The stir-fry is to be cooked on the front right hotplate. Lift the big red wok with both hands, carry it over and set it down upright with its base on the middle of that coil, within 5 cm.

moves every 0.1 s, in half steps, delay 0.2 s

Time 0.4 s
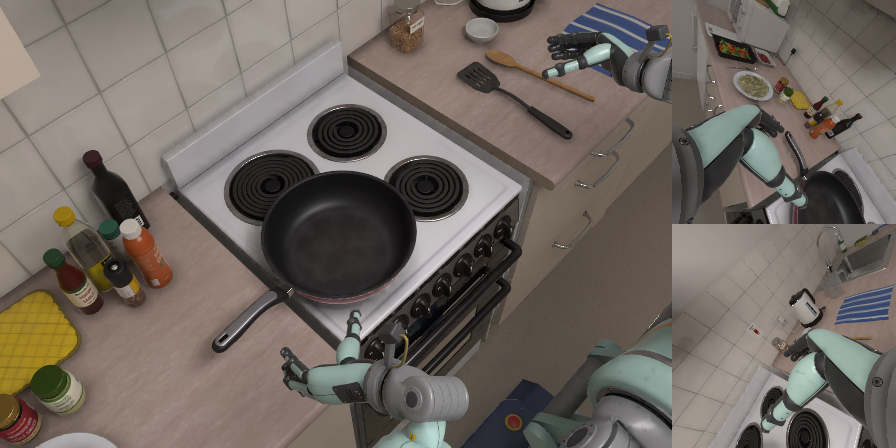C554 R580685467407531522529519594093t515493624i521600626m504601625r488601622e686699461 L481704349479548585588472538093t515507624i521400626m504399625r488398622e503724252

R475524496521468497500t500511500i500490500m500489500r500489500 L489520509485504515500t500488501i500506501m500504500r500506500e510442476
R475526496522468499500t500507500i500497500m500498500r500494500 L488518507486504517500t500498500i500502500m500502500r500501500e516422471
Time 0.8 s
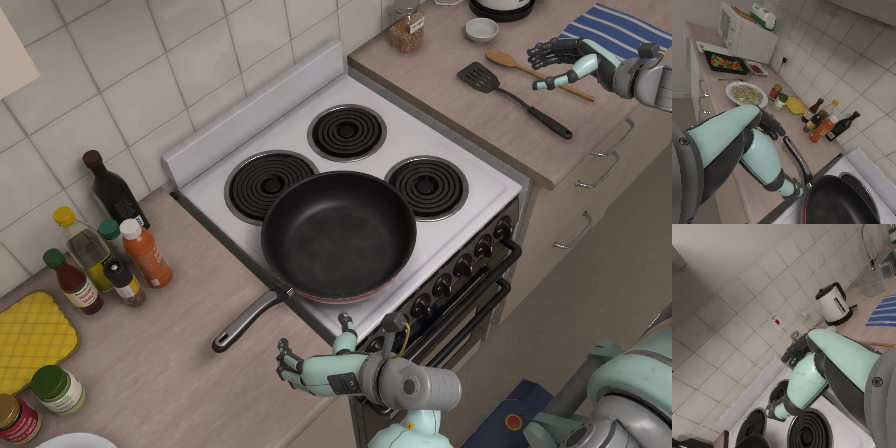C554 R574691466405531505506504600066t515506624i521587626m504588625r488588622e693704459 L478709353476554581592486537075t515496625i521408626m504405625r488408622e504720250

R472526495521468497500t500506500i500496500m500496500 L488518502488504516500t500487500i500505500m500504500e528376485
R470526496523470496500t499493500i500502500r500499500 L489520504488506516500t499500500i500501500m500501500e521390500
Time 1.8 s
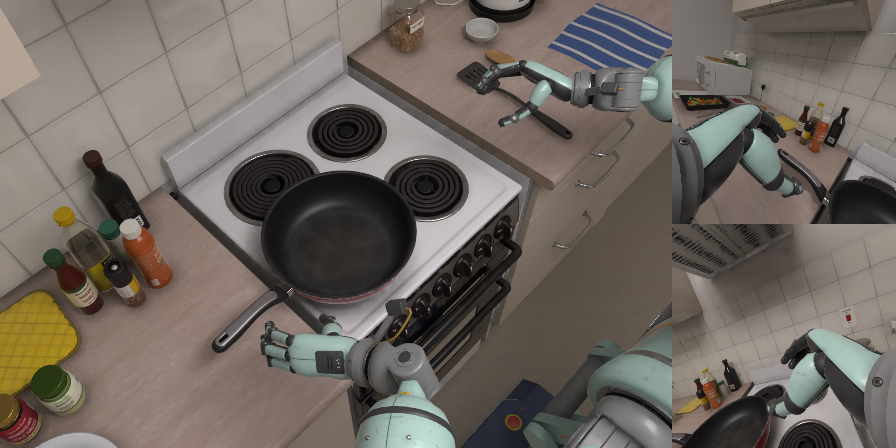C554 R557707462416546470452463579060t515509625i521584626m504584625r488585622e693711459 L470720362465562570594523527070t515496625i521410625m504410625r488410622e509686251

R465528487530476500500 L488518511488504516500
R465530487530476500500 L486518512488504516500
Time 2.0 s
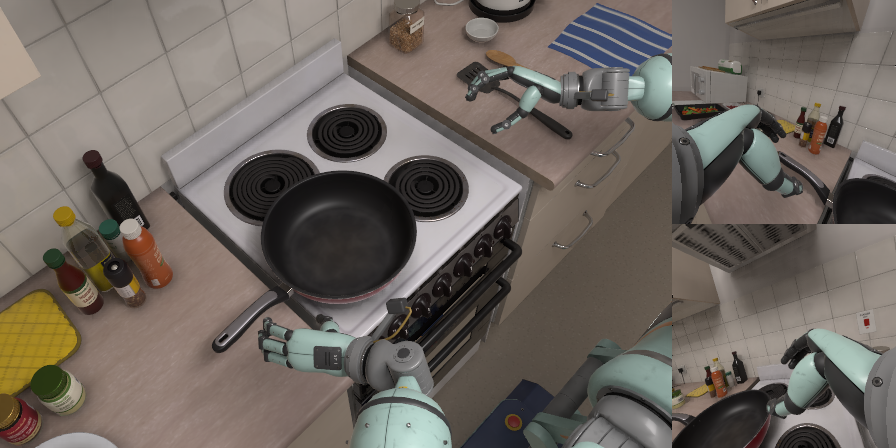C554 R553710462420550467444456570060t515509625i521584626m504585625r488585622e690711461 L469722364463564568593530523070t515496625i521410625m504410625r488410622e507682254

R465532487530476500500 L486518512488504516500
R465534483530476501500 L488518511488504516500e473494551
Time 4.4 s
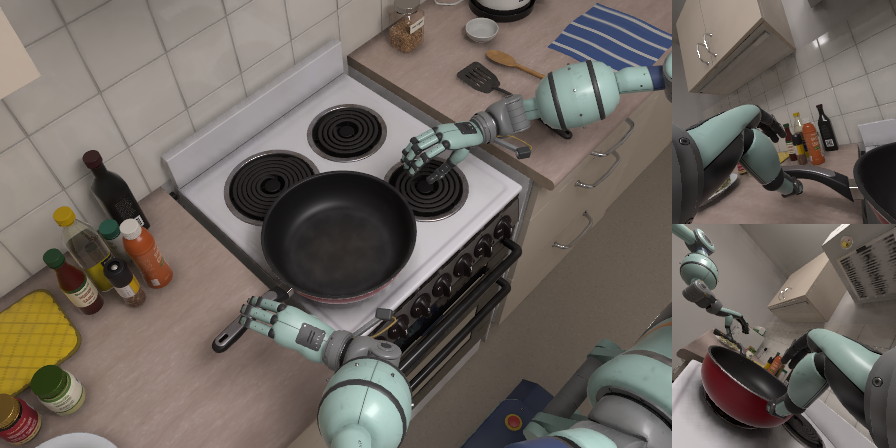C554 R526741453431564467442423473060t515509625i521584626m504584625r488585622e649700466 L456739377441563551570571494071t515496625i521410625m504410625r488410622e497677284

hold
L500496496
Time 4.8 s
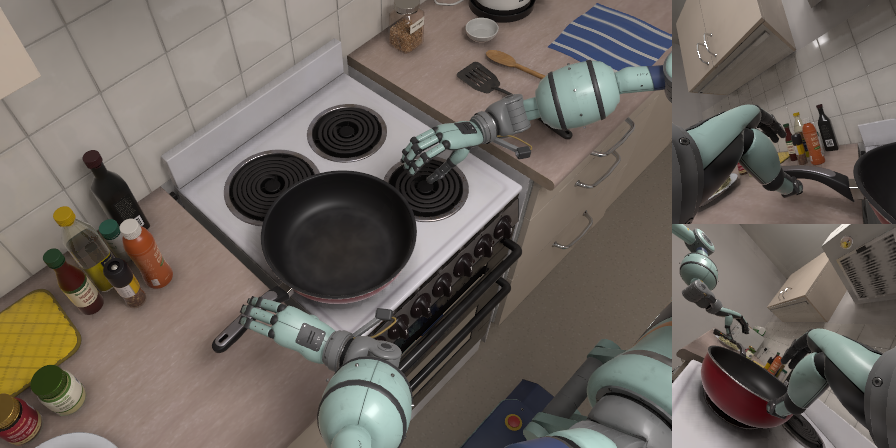C554 R526741453430564467442423473060t515509625i521584626m504584625r488585622e650700466 L456739377441563551570571494071t515496625i521410625m504410625r488410622e497677284

L488486475499496503500e501494506
L483482468498492505500e500498500
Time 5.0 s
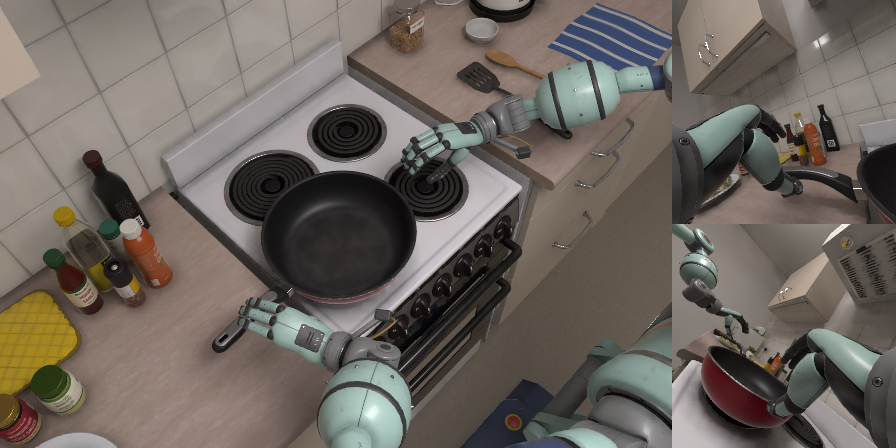C554 R526741453430564467442423473060t515509625i521584626m504584625r488585622e650700466 L455739376440562550570571494071t515496625i521410625m504410625r488410622e497677283

L478480460498492505500e502500492
L477478454498490505500e505498484
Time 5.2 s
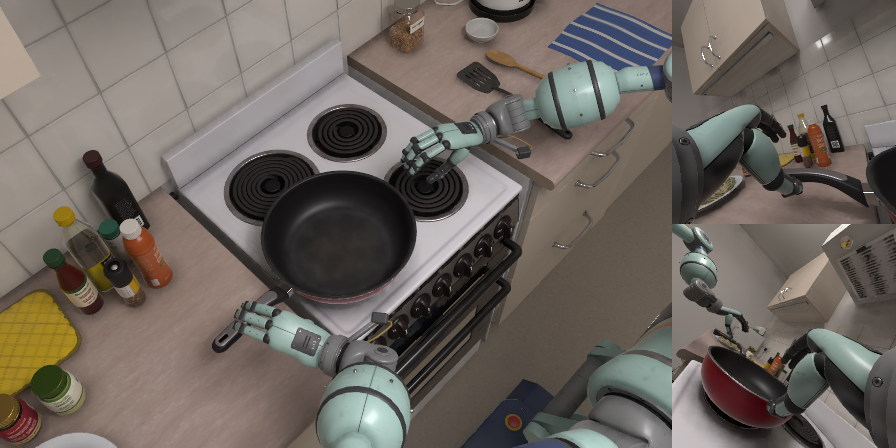C554 R526741453430564467442423473060t515509625i521584626m504584625r488585622e650700466 L454737373439562549569572495071t515496625i521410625m504410625r488410622e498676281

L475478447497488504500e506500483
L473478442499488503500e507504480
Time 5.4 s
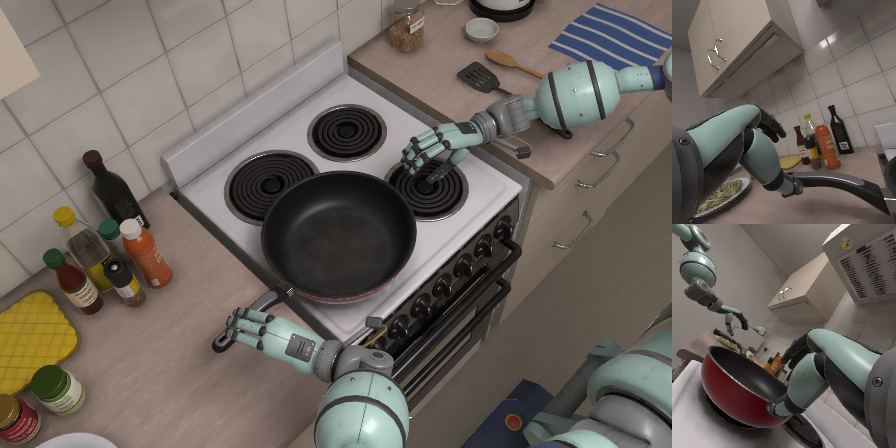C554 R526741454430564467442423473060t515509625i521584626m504584625r488585622e649700466 L451735369436561547568574497071t515496625i521410625m504410625r488410622e499676278

L472478438500488504500e508506473
L475480434500488504500
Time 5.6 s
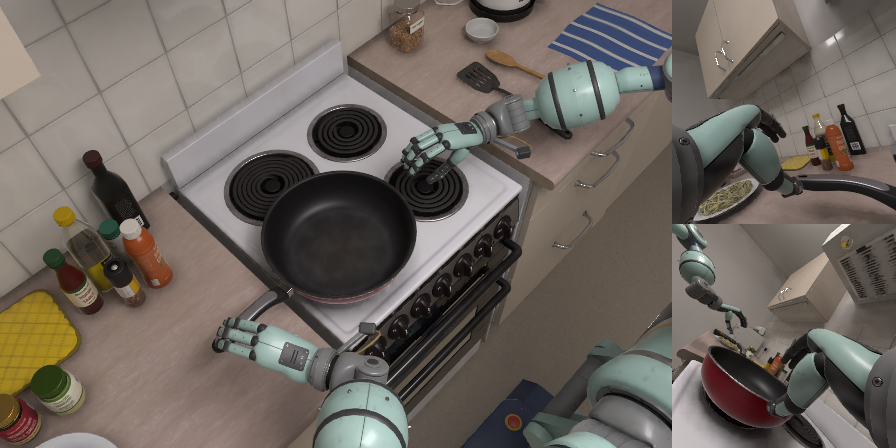C554 R526741453430564467442423473060t515509625i521584626m504584625r488585622e649700466 L448733363433561543567574499071t515496625i521410625m504410625r488410622e500676273

L477484433499486503500
L479488434498486501500
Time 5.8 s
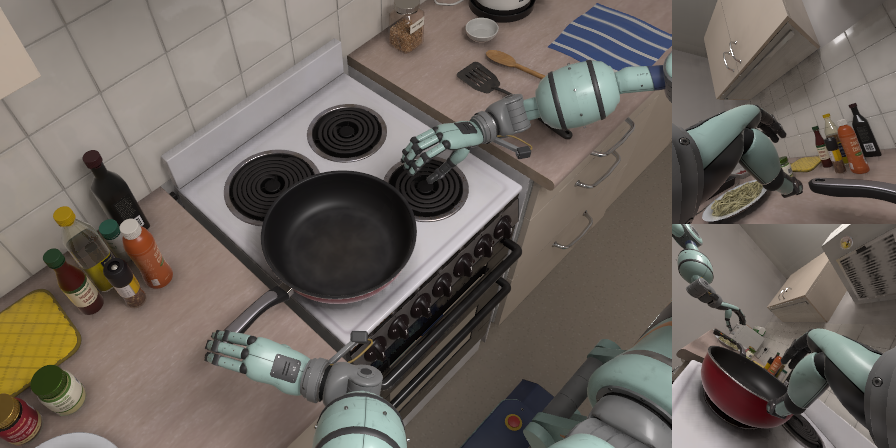C554 R526741453430564467442423473060t515509625i521584626m504584625r488585622e649700466 L444731357431559541566575502071t515496625i521410625m504410625r488410622e502677267

L484494434500488500500e508520473
L488498438499490498500e507530471
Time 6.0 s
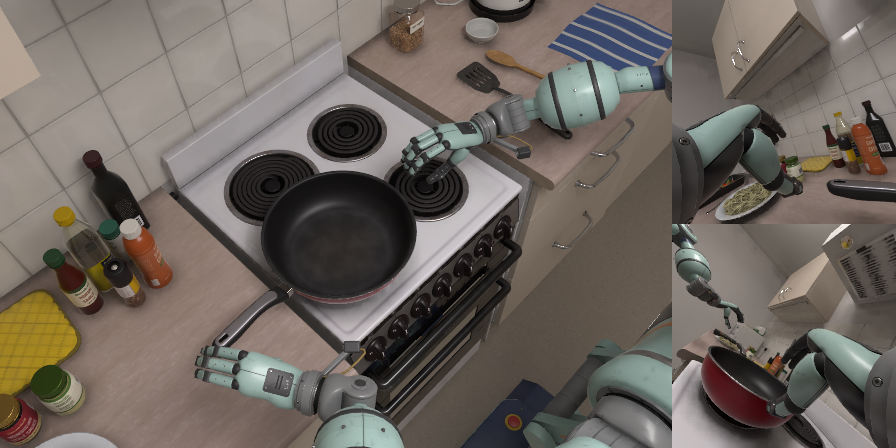C554 R526741453431564467442423473060t515509625i521584626m504584625r488585622e649700466 L441730350428559537565576505071t515496625i521410625m504410625r488410622e504679261

L491504446501490497500e501540477
L495510455501492497500e497550479
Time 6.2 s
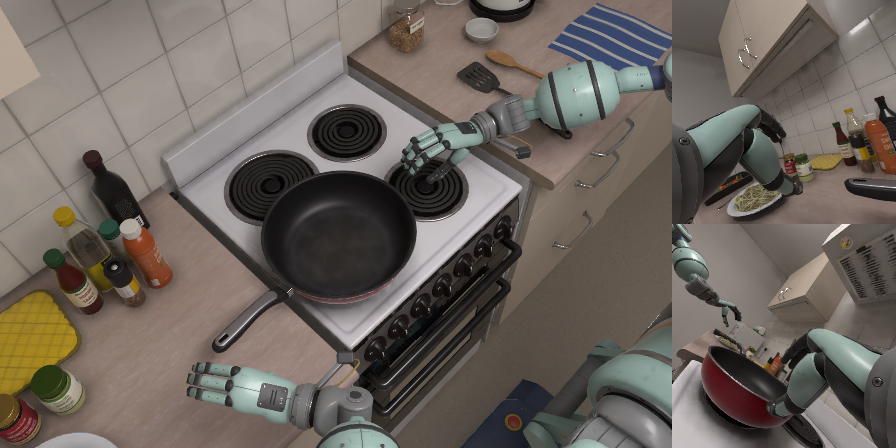C554 R526741453430564467442423473060t515509625i521584626m504584625r488585622e649700466 L439730344427560534565575508071t515496625i521410625m504410625r488410622e507681256

L499516466502496495500e495566478
L503518480502498495500e490582478
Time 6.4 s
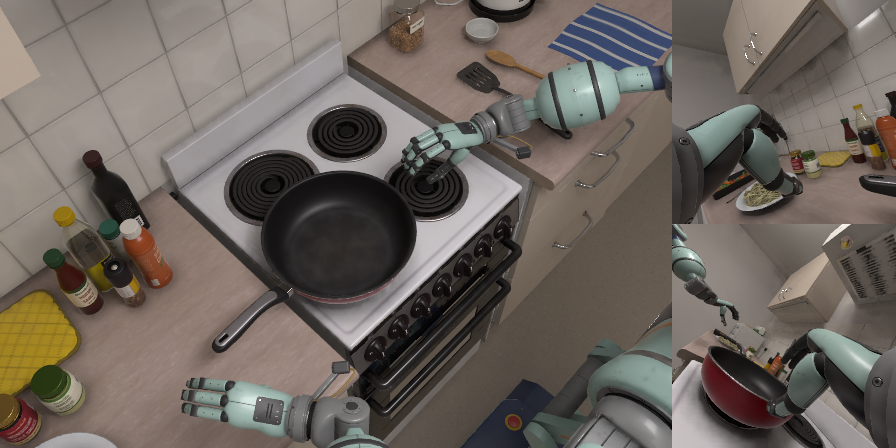C554 R526741453430564467442423473060t515509625i521584626m504584625r488585622e649700466 L438731339427560532566574511071t515496625i521410625m504410625r488410622e509684252

L507520492502500495500e488592482
L509524504503504494500e484600491
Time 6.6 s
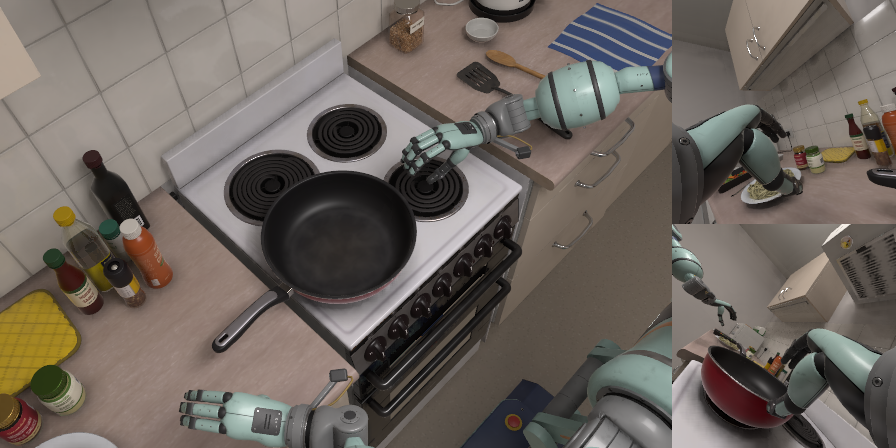C554 R526741453431564467442423473060t515509625i521584626m504584625r488585622e649700466 L438733336428562532568573512071t515496625i521410625m504410625r488410622e510687248

L511524517504506495500e480604497
L515520526503508496500e479606503
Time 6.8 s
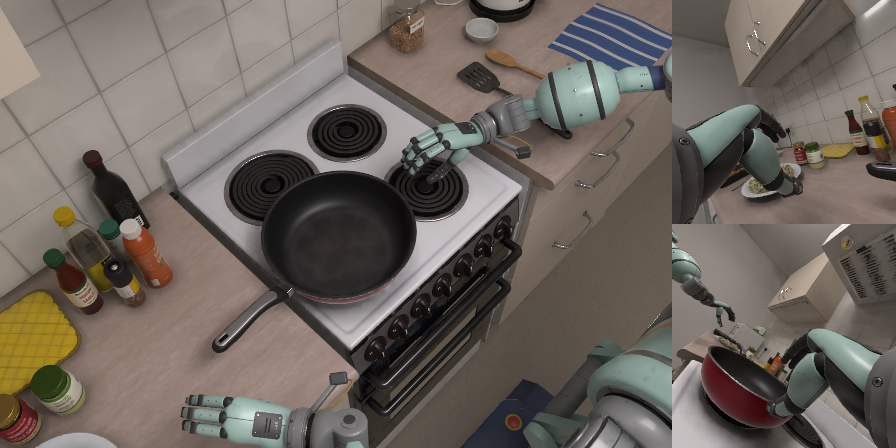C554 R526742453430564467442423473060t515509625i521584626m504584625r488585622e649700466 L438736336429563532569571512071t515496625i521410625m504410625r488410622e510692246

L517520534503510496500e479604512
L518510545504512498500e478596522
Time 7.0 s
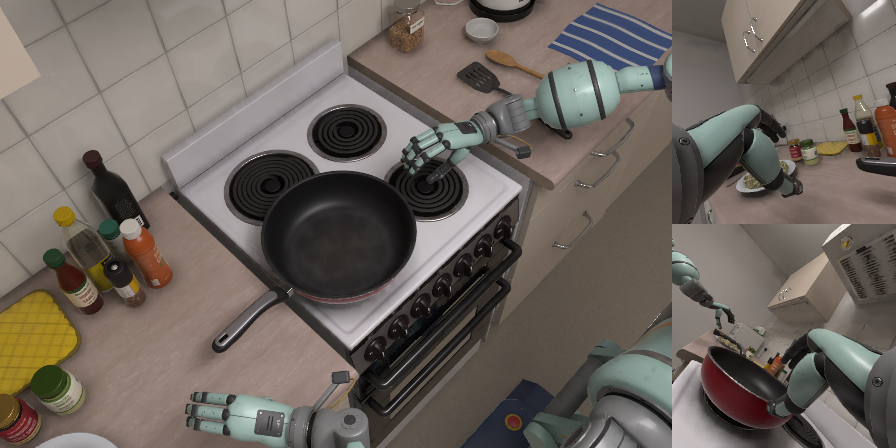C554 R526741453430564467442423473060t515509625i521584626m504584625r488585622e649700466 L439738339431564534571570512071t515496625i521410625m504410625r488410622e509699245

L520510548501514497500e474588528
L521506550502514499500e474582532
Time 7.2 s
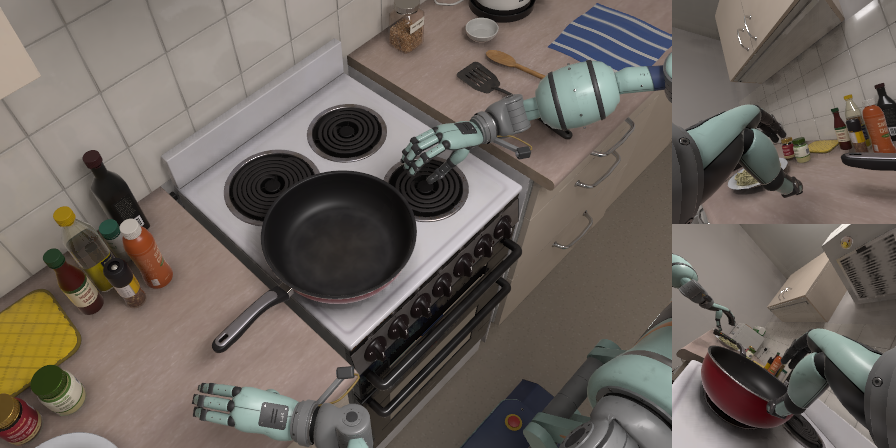C554 R526741453430564467442423473060t515509625i521584626m504584625r488585622e649700466 L441740344434565538572569509071t515496625i521410625m504410625r488410622e508706245

L523500554503514501500e473570538
L526498556501516502500e473562542
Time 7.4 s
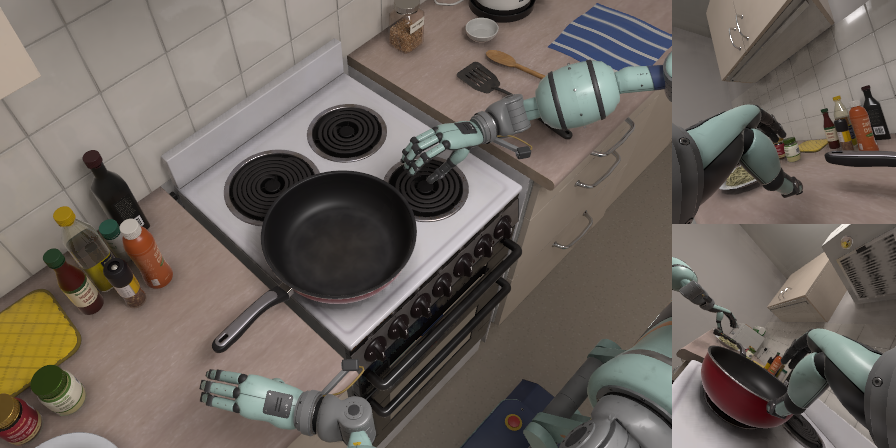C554 R526741453430564467442423473060t515509625i521584626m504584625r488585622e649700466 L443741350437565541573568505071t515496625i521410625m504410625r488410622e507712247

L526492554499516503500e474550544
L524494548499514503500e476544543
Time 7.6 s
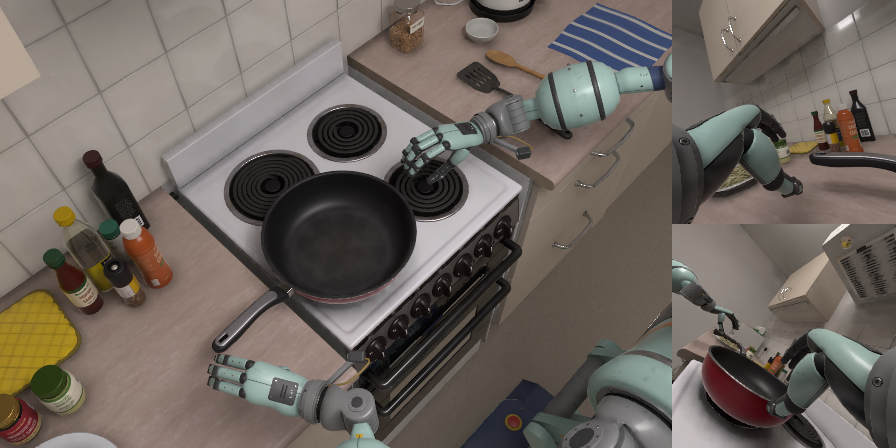C554 R526742453431564467442423473060t515509625i521584626m504584625r488585622e649700466 L446741356439565545573568502071t515496625i521410625m504410625r488410622e505717249

L522490545499512503500e476536543
L522490540499512503500e478530542
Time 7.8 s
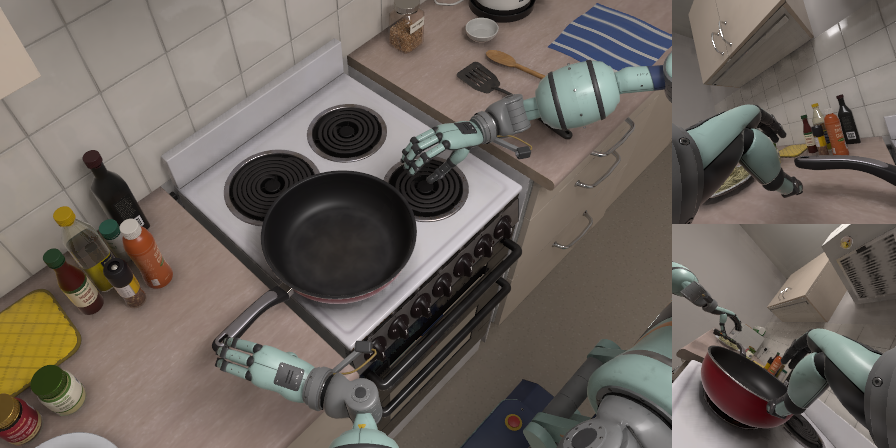C554 R526741453430564467442423473060t515509625i521584626m504584625r488585622e649700466 L449741363441564548573569497071t515496625i521410625m504410625r488410622e503721252

L521490534501510502500e480526538
L517492527501508502500e483522535
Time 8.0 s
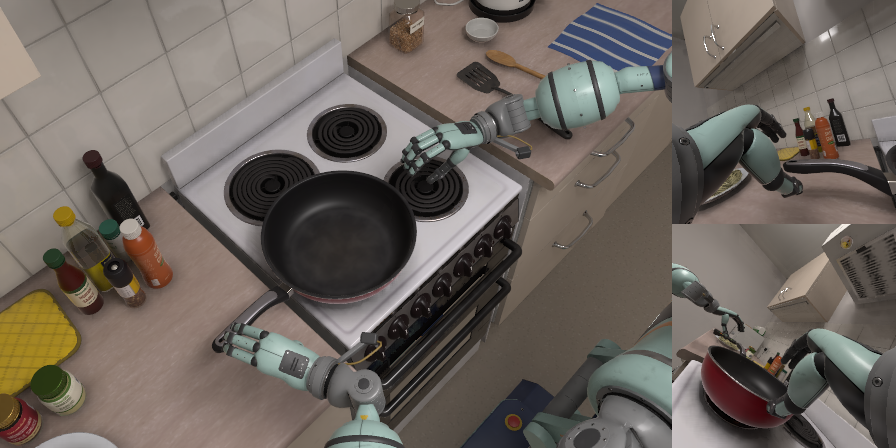C554 R526741453430564467442423473060t515509625i521584626m504584625r488585622e649700466 L451740368442564551572570494071t515496625i521410625m504410625r488410622e501723255

L514492522499506503500
L510494515499506503500
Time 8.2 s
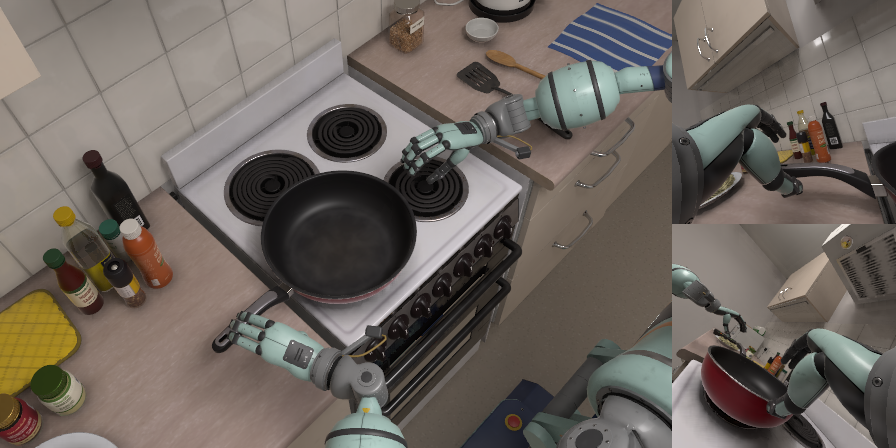C554 R526741453430564467442423473060t515509625i521584626m504584625r488585622e649700466 L453739372444564553571570491071t515496625i521410625m504410625r488410622e500724258

L507496508
hold
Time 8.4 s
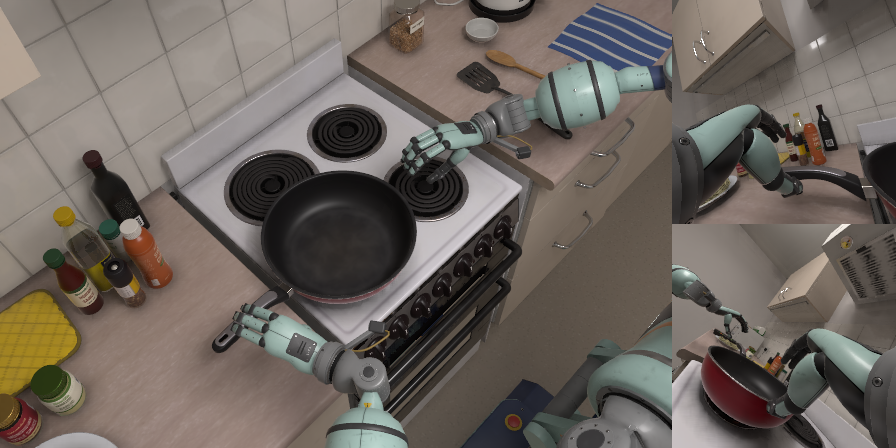C554 R526741453430564467442423473060t515509625i521584626m504584625r488585622e650700466 L455738374444563554570571489071t515496625i521410625m504410625r488410622e499725260

hold
hold
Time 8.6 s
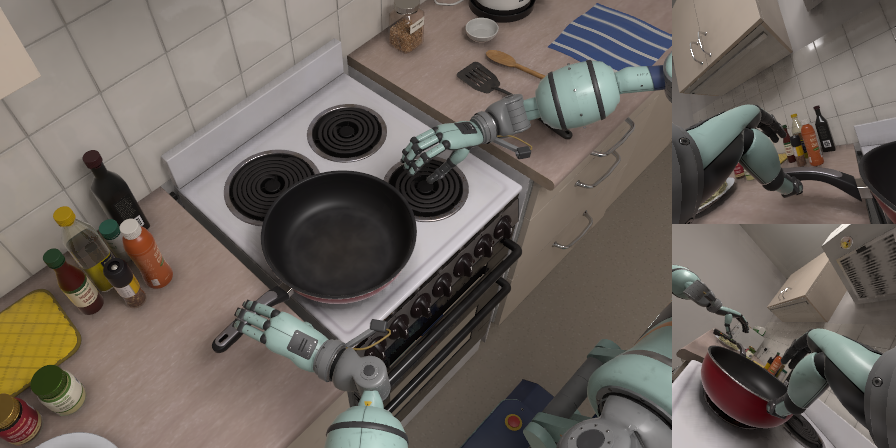C554 R526741453430564467442423473060t515509625i521584626m504584625r488585622e649700466 L455738375445563554570571488071t515496625i521410625m504410625r488410622e499725260

R493508492t500503500i500497500m500497500r500497500 L495508503t500499500i500503500m500503500r500503500
R484520488t500505500i500496500m500495500r500495500 L486520512t500497500i500505500m500505500r500505500
R476538486i500496500m500495500r500495500 L477534524m500505500r500505500
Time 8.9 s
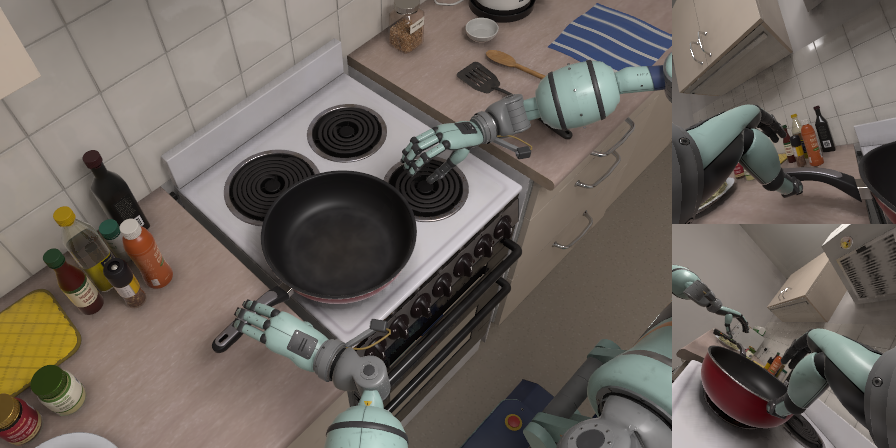C554 R526741453430564467442423473060t515509625i521584626m504584625r488585622e649700466 L455738375445563554570571488071t515496625i521410625m504410625r488410622e499725260

R472552483t500504500i500495500m500495500r500495500 L469544531t500497500i500505500m500505500r500505500
R472558483502500499500t500504500i500495500m500495500r500495500 L468546534t500497500i500505500m500505500r500505500
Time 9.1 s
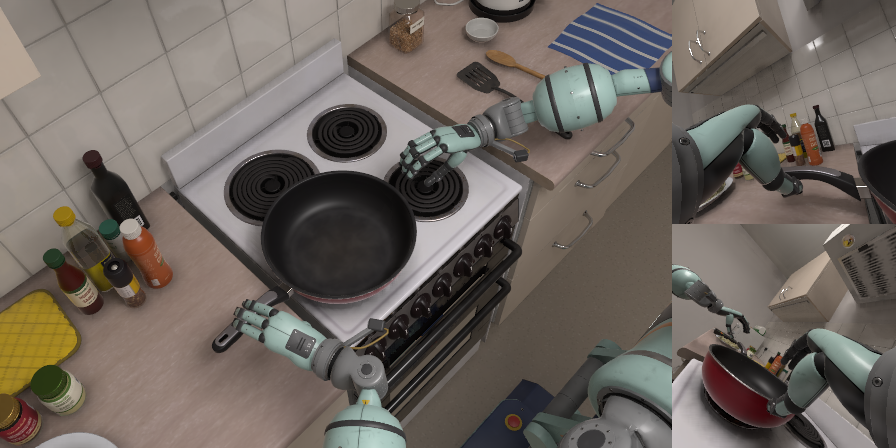C554 R524743452430564467442423473056t515511625i521582626m504582625r488583622e647702466 L453740376445563555570571488067t515495625i521413625m504412625r488412622e498727262

R475554484t500504500i500495500m500495500r500495500 L469542531t500497500i500505500m500505500r500505500
R481546486t500504500i500494500m500495500r500495500 L473536526501500502500t500497500i500505500m500505500r500505500e490536551
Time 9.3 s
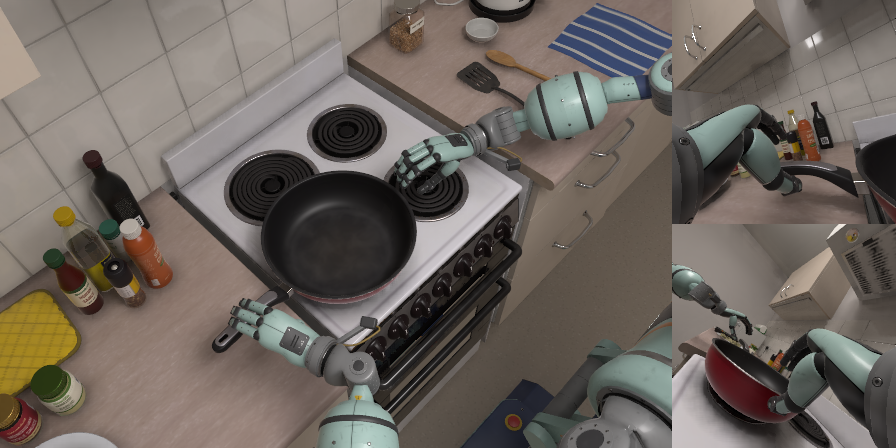C554 R521749451431564467442423473051t515514625i521580626m504579625r488580622e644706466 L450745380445563555570571488063t515493625i521416625m504415625r488415622e497731266

R486536487t500504500i500494500m500495500r500495500 L481528520t500497500i500505500m500505500r500505500e491528546
R492522490t500504500i500494500m500495500r500495500 L489516513t500496500i500505500m500505500r500505500e494522538
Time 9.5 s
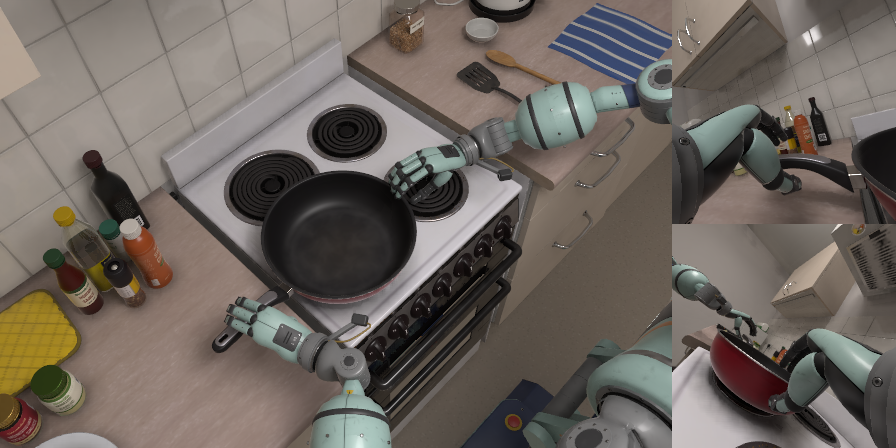C554 R518756450431564467442424472045t515516625i521576626m504576625r488577622e640710466 L446750384445563555570571488058t515491625i521419625m504419625r488418622e496735270

R496514493t500505500i500494500m500495500r500495500 L494510506t500496500i500505500m500505500r500505500e494518531
Rt500505500i500494500m500495500r500495500 L498504501t500496500i500505500m500505500r500505500
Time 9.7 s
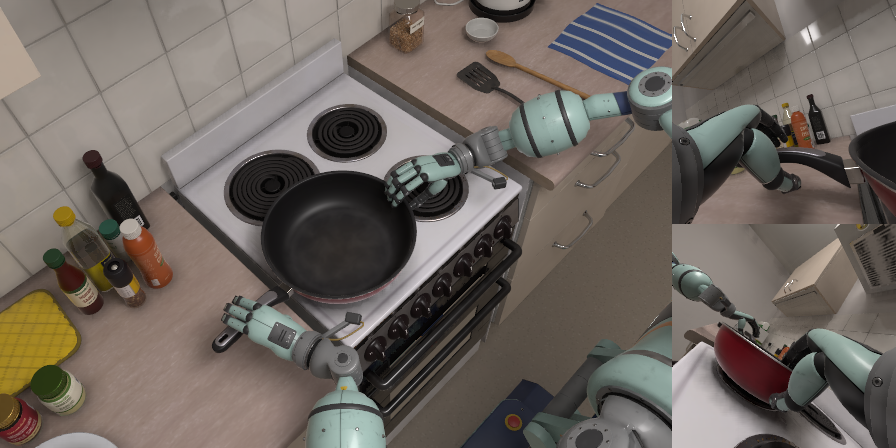C554 R516760449431564467442424472040t515518625i521573626m504573625r488574622e637713465 L444753387445563555569571489053t515490625i521422625m504421625r488421622e496737272

Rt500505500i500494500m500495500r500495500 Lt500495500i500505500m500505500r500505500
Rt500505500i500494500m500495500r500495500 L501496497t500495500i500505500m500505500r500505500
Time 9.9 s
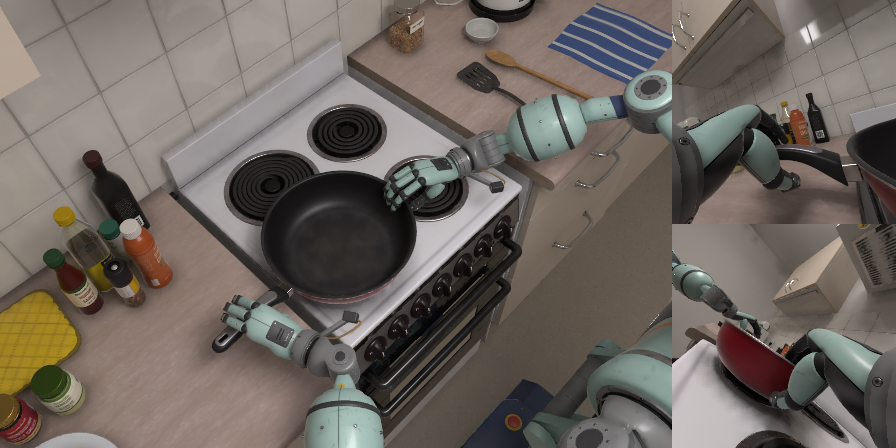C554 R515762448431564467442423472034t515521625i521569626m504570625r488570622e636714465 L443754388444563555569571489048t515487625i521425626m504425625r488424622e496738274

Rt500505500i500494500m500495500r500495500 Lt500495500i500505500m500505500r500505500
Rt500505500i500494500m500495500r500495500 Lt500495500i500506500m500505500r500505500
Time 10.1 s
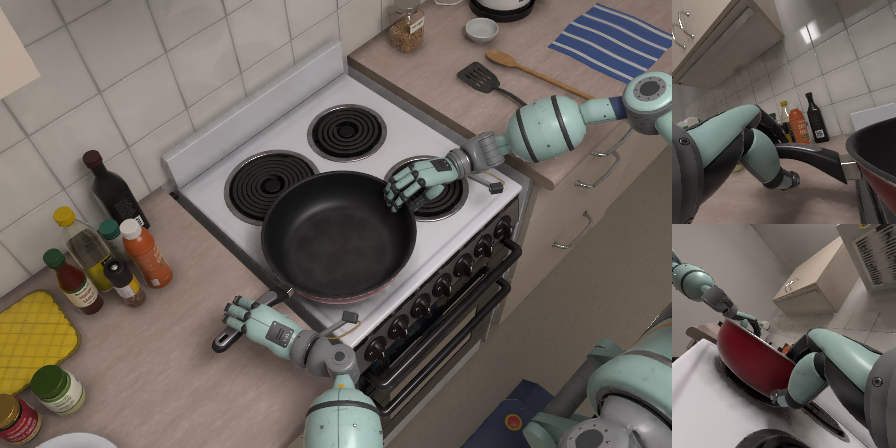C554 R515762448431564467442423472027t515524625i521565626m504567625r488567622e636715465 L443755388444563555569571489042t515485625i521428626m504428625r488427622e496738274

Rt499505500i500499500m500495500r500499500 Lt500494500i500506500m500505500r500505500
Rt499505500i500500499m500495500 Lt500494500i500506500m500505500r500505500
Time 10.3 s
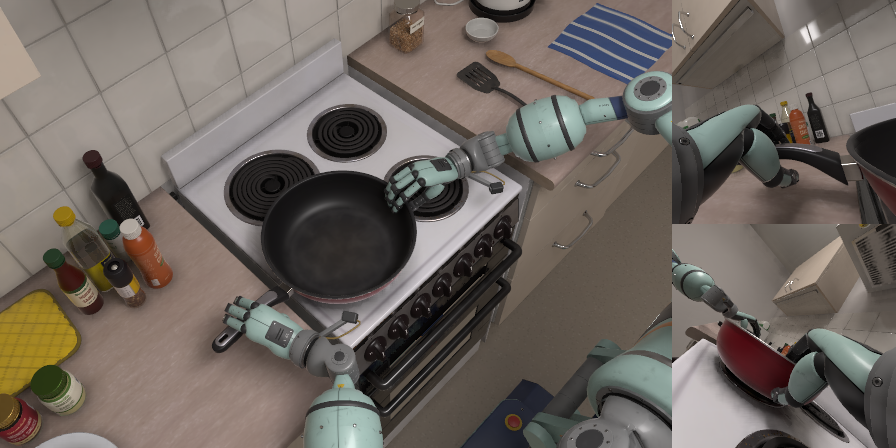C554 R515762448431564467442423472021t516527625i521562626m504564625r488565622e636714465 L443755388444563555569571489036t515482625i521431626m504431625r488430622e496738274

R504502498t500506500m500495500 Lt500494500i500506500m500505500r500505500
Rt500506500m500495500 Lt500494500i500506500m500505500r499500500
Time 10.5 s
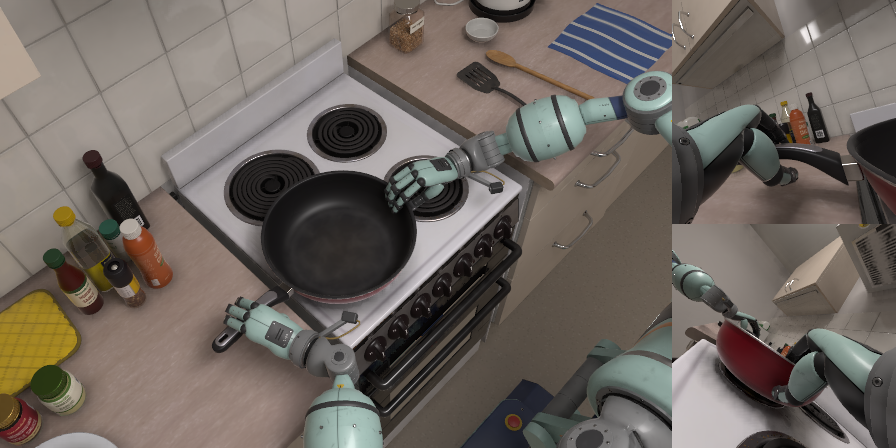C554 R515761448431564467442423472016t515530625i521561626m504561626r488563622e636714465 L443755388444563555569571489030t515479625i521435626m504434625r488434622e496738274

Rt500506500m500494500 Lt500494500i500506500m500505500r500499500
Rt500506499m500500499 Lt500494500i500506500m500505500
